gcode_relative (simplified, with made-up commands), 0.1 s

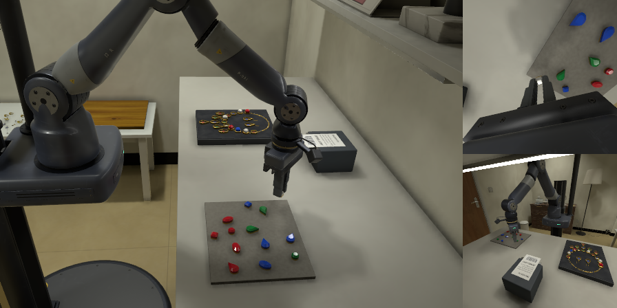R 572 -130 876, 1 0 -100, -66 -75 -1, 14. Base. Camera 335 -870 1428, 13 85 -51, 99 -12 4

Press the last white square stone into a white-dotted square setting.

G91 G1 X-3.4 Y16.1 Z6.0 A-0.1 B-0.1 C-1.9 S0.3
